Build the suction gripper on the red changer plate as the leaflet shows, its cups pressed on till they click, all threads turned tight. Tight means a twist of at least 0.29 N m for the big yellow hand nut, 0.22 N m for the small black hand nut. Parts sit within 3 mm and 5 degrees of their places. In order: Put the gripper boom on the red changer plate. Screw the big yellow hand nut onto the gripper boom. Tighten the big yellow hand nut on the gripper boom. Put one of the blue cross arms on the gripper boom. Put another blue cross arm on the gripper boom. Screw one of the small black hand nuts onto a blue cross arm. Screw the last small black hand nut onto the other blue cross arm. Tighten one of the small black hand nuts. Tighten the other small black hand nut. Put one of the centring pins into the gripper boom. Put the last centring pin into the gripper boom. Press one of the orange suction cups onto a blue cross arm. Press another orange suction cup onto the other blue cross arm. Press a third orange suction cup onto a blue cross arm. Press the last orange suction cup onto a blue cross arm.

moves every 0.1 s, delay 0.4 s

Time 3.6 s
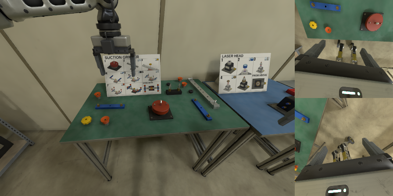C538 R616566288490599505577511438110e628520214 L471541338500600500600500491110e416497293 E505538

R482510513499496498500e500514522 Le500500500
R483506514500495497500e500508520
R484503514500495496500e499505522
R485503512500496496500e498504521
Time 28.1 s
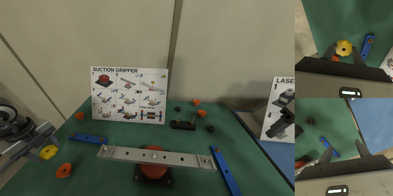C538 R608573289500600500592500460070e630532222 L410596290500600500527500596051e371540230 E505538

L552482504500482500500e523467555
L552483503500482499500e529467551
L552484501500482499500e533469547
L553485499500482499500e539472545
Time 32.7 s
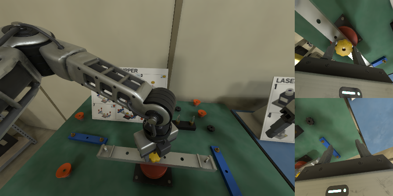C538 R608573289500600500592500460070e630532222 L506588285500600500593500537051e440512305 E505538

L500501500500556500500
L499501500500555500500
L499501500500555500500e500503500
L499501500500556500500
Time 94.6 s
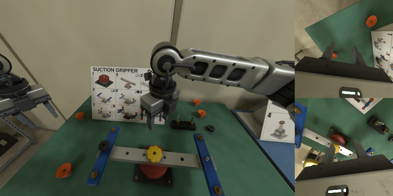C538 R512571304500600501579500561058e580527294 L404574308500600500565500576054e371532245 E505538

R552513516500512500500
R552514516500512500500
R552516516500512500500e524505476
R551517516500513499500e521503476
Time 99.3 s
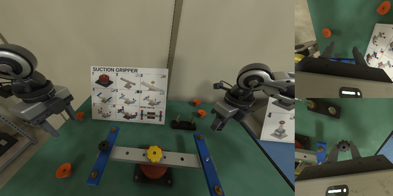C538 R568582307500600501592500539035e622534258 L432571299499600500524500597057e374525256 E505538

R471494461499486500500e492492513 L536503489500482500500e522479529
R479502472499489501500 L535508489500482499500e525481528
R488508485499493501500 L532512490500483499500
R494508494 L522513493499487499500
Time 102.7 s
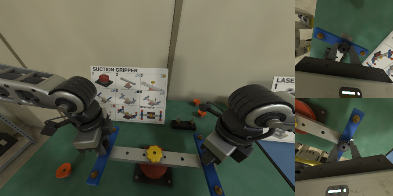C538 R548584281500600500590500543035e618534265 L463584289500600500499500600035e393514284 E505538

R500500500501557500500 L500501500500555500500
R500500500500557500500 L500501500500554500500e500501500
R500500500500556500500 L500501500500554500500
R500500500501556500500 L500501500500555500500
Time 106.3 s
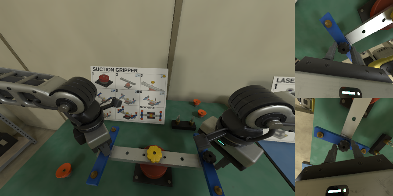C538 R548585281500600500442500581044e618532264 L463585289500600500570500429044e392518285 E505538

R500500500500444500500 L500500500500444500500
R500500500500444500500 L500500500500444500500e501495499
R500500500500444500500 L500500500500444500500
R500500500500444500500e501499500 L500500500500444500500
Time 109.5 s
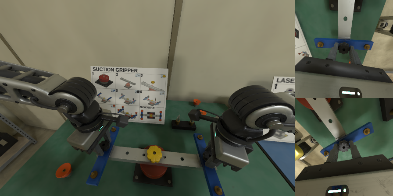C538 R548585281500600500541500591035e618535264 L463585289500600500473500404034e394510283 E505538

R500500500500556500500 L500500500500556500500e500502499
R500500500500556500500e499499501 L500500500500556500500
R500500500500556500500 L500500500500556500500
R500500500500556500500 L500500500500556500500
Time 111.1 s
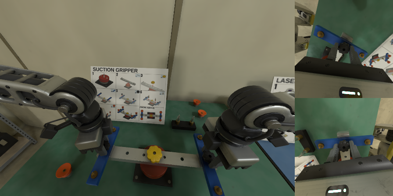C538 R548585281500600500493500400035e618534264 L463585289500600500491500600034e393515284 E505538

R500500500501556500500 L501500500501556500500e499501500
R500500500500556500500 L500500500500556500500
R500500500500556500500e499498502 L500500500500556500500
R500500500500556499500 L500500500500556499500
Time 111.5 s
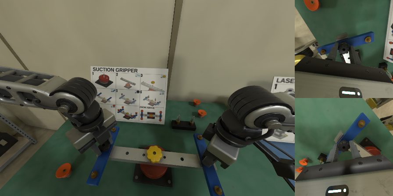C538 R548585280500600500422500437035e618533264 L463585289500600500567500574034e393516285 E505538

R500500500500556500500 L500500500500556500500e499501500
R500500500500556500500 L500500500500556500500
R500500500500556499500e499497501 L500500500500556500500e500502500
R500500500500556500500 L500500500500556500500
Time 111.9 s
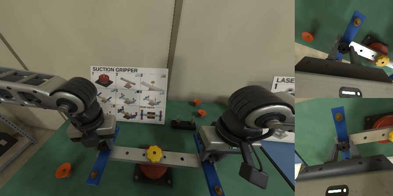C538 R548585281500600500401500514035e618533264 L463585289500600500600500501034e393517285 E505538

R500500500500553500500 L500500500500553500500
R500500500500534500500 L500500500500534500500
hold
R500500500500502500500
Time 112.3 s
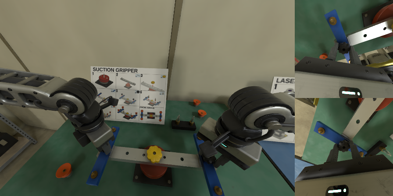C538 R548585281500600500443500582035e618533264 L463585289500600500569500428034e392518285 E505538

hold
R500500500500500500510 L500500500500500500510
R500500500500500500509 L500500500500500500509
Le499496499
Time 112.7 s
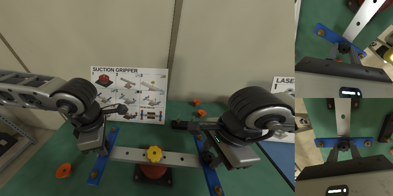C538 R548585281500600500490500599035e618533264 L463585289500600500525500403034e392520285 E505538

hold
R500500500500496500500 L500500500500496500500
R500500500500477500500 L500500500500477500500
R500500500500457500500e498499501 L500500500500457500500
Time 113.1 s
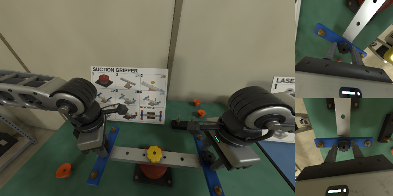C538 R548585281500600500490500599044e618533264 L463585289500600500525500403043e392520285 E505538

R500500500500446500500 L500500500500447500500
R500500500500444500500 L500500500500444500500e499496499
R500501500500444500500 L500500500500444499500
R500500500500444500500e498497501 L501500500500444500500
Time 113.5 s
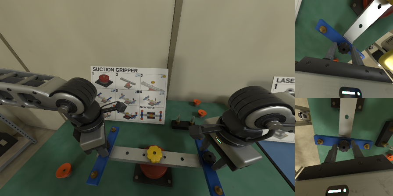C538 R548585281500600500468500595044e618533264 L463585289500600500546500411043e392519285 E505538

R500500500500444500500 L500500500500444500500
R500500500500444500500 L500500500500444500500e499495499
R500500500500444500500 L500500500500444500500
R500500500500444500500 L500500500500444500500
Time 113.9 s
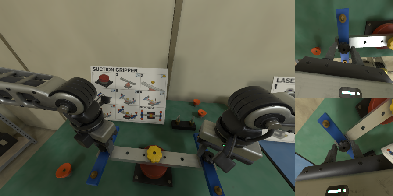C538 R548585280500600500409500542044e618533264 L463585289500600500596500473043e392517284 E505538

R500500500500444500500 L500500500500444500500
R500500500500444500500 L500500500500444500500e499495499
R500500500500444500500 L500500500500444500500
R500500500500444500500e500499499 L500500500500444500500
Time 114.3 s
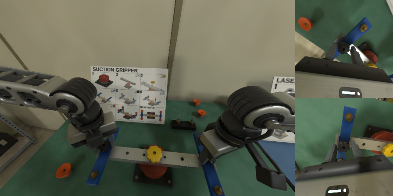C538 R548585281500600500408500462044e618533264 L463585289500600500585500552043e393516285 E505538

R500500500500444500500 L500500500500444500500
R500500500500444500500 L500500500500444500500
R500500500500444500500 L500500500500444500500e500496499
R500500500500444500500 L500500500500444500500
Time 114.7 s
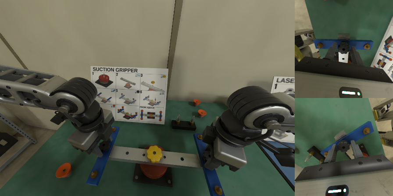C538 R548585281500600500465500406044e618534265 L463585289500600500520500598043e393515284 E505538

R500500500499444500500e500498500 L500500500500445500500
R500500500499444500500 L500500500500445500500
R500500500500444500500 L500500500500444500500e501495499
R500500500500444500500 L500500500500444500500
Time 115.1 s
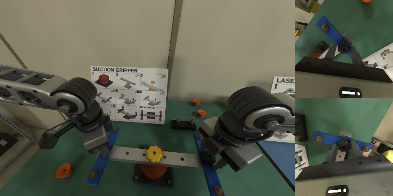C538 R548585281500600501545500411044e618534264 L463585289500600500442500581043e393514284 E505538

R500500500500444500500 L500500500500444500500
R500500500500444500500e500499500 L500500500500444500500e500496499
R500500500500444500500 L500500500500444500500
R500500500500444500500 L501500499500444500500
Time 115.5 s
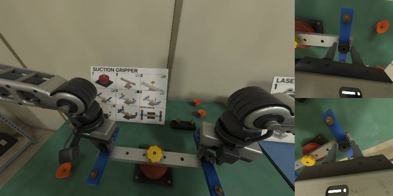C538 R548585281500600500596500472044e618534264 L463585289500600500401500513043e393513284 E505538

R500500500500444500500 L500500500500444500500e501495499
R500500500500448500500 L500500500500448500500
R500500500500467500500 L500500500500467500500
R500500500500487500500 L500500500500487500500
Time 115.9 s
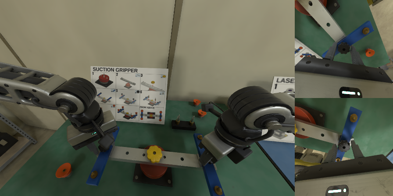C538 R548585281500600500586500552044e618534264 L463585289500600500423500436043e394511284 E505538

hold
hold
R500500500500501500475 L500500500500501500476
hold
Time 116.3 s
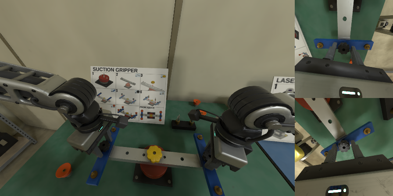C538 R548585281500600500541500591044e618535264 L463585289500600500472500404043e394510283 E505538

hold
hold
R500500500500504500500 L500500500500504500500
R500500500500523500500e500496500 L500500500500523500500
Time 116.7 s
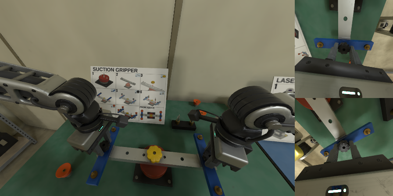C538 R548585281500600500541500591034e618535264 L463585289500600500473500404035e394510283 E505538

R500500500500543500500 L500500500500543500500
R500500500500554500500 L500500500500553500500
R500500500500556500500 L500500500500556500500e500502500
R500500500500556500500 L500500500500556500500
R500500500500556500500e499497501 L500500500500556500500
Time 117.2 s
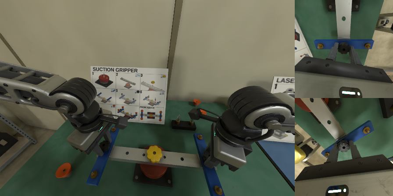C538 R548585281500600500553500585034e618535264 L463585289500600500460500408034e394510283 E505538

R500500500500556500500 L500500500501556500500
R500500500500556500500 L500500500501556500500e501503501
R500500500500556500500 L500500500500556500500
R500500500500556500500 L500500500500556500500
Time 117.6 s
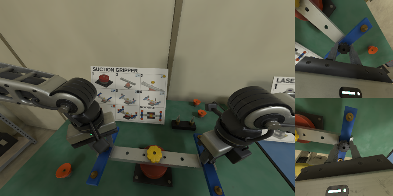C538 R548585281500600500598500521034e618535264 L463585289500600500406500465034e394512284 E505538

R500500500500556500500 L500500500501556500500e500501500
R499500500500556500500 L500500500501556500500
R499500500500556500500e500498501 L501500500500556500500
R499500500500557500500 L501500500500556500500
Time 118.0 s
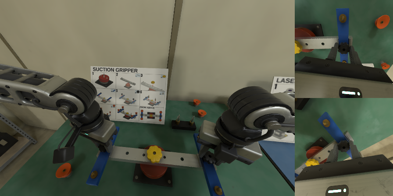C538 R548585281500600500582500443034e618534264 L463585289500600500410500544034e393514284 E505538

R499500500500557500500 L501500500501556500500
R499500500500556500500 L501500500500556500500e498502500
R499500500500556500500e501497501 L501500500500557500500
R499500500500556500500 L501500500500557499500
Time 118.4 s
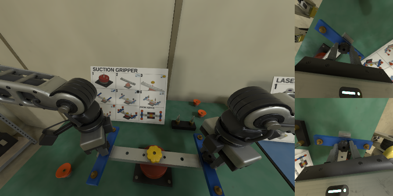C538 R548585281500600500514500401034e618534264 L463585289500600500471500596034e393515284 E505538

R499500500500556500500 L501500500500556499500
R500500500500556500500 L501500500500556500500e500501501
R500500500500556500500 L500500500500556499500
R500500500500556500500e500498501 L500500500500556499500
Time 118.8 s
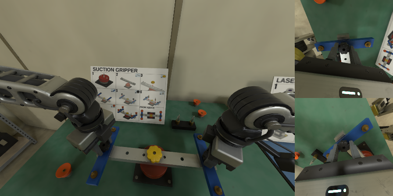C538 R548585281500600500436500423034e618534264 L463585289500600500551500586034e393516285 E505538

R500500500500556500500 L500500500500556500500
R500500500500556500500 L500500500500556500500e500501500
R500500500500556500500 L500500500500556500500
R500500500500556500500e500498501 L500500500500556500500
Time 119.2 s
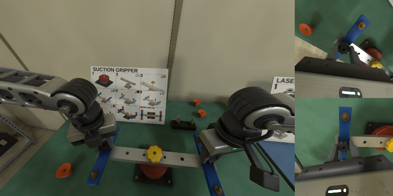C538 R548585280500600500400500494034e618534264 L463585289500600500598500521034e393517285 E505538

R500500500500557500500 L500500500500556500500
R500500500500553500500 L500500500500552500500
R500500500500533500500 L500500500500533500500
R500500500500512500500 L500500500500513500500e500497499
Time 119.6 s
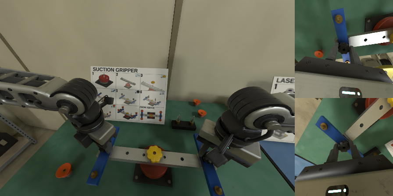C538 R548585280500600500428500569034e618533264 L463585289500600500582500443034e392518285 E505538

Re501497499
hold
hold
R500500500500500500510 L500500500500499500510
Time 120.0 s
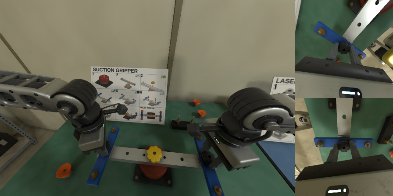C538 R548586281500600500488500599034e618533264 L463586289500600500528500404034e392520285 E505538

R500500500500500500509 L500500500500499500509
L500500500500500500500
hold
R500500500500497500500 L500500500500496500500
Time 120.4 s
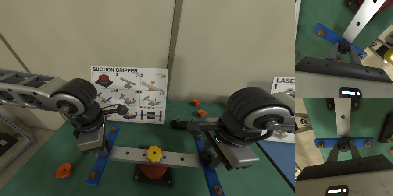C538 R548585281500600500490500599034e618532264 L463585289500600500525500403034e392518285 E505538

R500500500500478500500 L500500500500477500500
R500500500500456500500 L500500500500457500500
R500500500500446500500 L500500500500446500500e501497500
R500500500500444500500 L500500500500444500500
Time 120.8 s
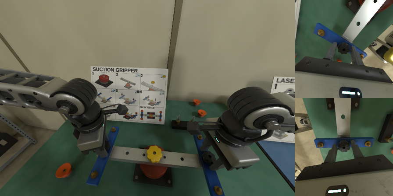C538 R548585281500600500490500600043e618532264 L463585289500600500526500403043e392518285 E505538

R500500500500444500500 L500499500500444500500
R500500500500444500500e500498500 L500500500500444499500e499497498
R500500500500444500500 L500500500500444499500
R500500500500444500500 L500500500500444500500
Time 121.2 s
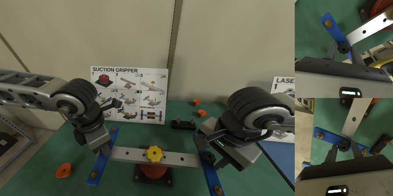C538 R548585280500600500442500581043e618533264 L463585289500600500571500429043e392518285 E505538

R500500500500444500500 L500500500500444500500e501497500
R500500500500444500500 L500500500500444500500
R500500500500444500500 L500500500500444500500
R500500500500444500500e501499499 L500500500500444500500e501497500
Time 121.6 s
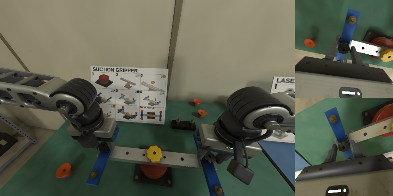C538 R548585281500600500401500513043e618533264 L463585289500600500600500504043e392517284 E505538

R500500500500444500500 L500500500500444500500
R500500500500444500500 L500500500500445500500
R500500500500444500500 L500500500500445500500e499495499
R500500500500444500500 L500500500500444499500
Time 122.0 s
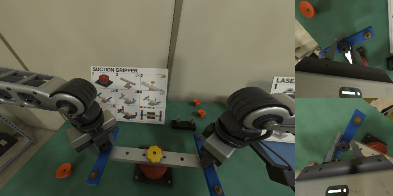C538 R548585281500600500423500436043e618534265 L463585289500600500565500576043e393516285 E505538

R500500500499444500500e501498500 L500500500500444500500
R500500500499444500500 L500500500500444500500
R500500500500444500500 L501500500500444500500e501495500
R500500500500444500500 L501500499500444500500
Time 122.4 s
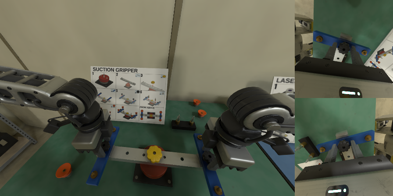C538 R548585281500600500495500400043e618534264 L463585289500600500489500599043e393515284 E505538

R500500500500444500500 L500500500500444500500
R500500500500444500500 L499500500500444500500e500497499
R500500500500444500500 L500500500500444500500
R500500500500444500500 L500500500500444500500
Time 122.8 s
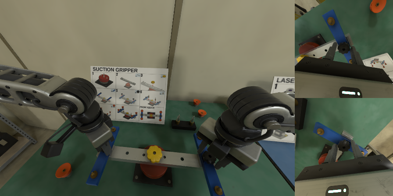C538 R548585280500600500570500428043e618534264 L463585289500600500420500560043e393514284 E505538

R500500500500444500500e500498500 L500500500500444500500e500495499
R500500500500444500500 L500500500500444500500
R500500500500444500500 L500500500500444500500
R500500500500448500500 L500500500500448500500e501497500
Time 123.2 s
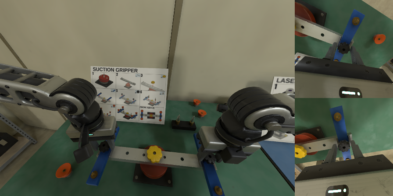C538 R548585281500600500600500502043e618535264 L463585289500600500402500482043e394512284 E505538

R500500500500467499500 L500500500500467500500
R500500500500487499500 L500500500500487500500
hold
hold
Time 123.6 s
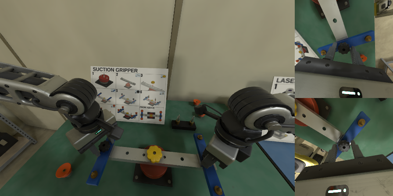C538 R548585281500600500566500575043e618535264 L463585289500600500446500416043e394511284 E505538

R500500500500501500476 L500500500500501500476
hold
hold
hold
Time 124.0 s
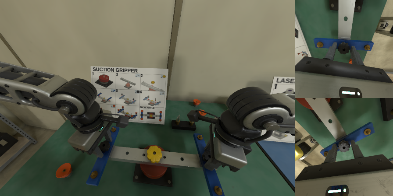C538 R548585281500600500541500591043e618535265 L463585289500600500474500403043e394511284 E505538

R500500500500503500500 L500500500500504500500
R500500500500522500500 L500500500500523500500
R500500500500544500500 L500500500500543500500e499501500
R500500500500554500500 L500500500500554500500
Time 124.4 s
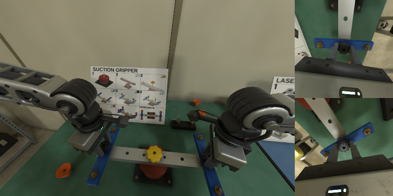C538 R548585281500600500542500591035e618535265 L463585289500600500473500404035e394511284 E505538

R500500500500556500500e501497499 L500500500500556500500e500502500
R500500499500556500500 L500500500500556500500
R500500499500556500500 L500500500500556500500
R500500499501556500500 L500500500500556500500
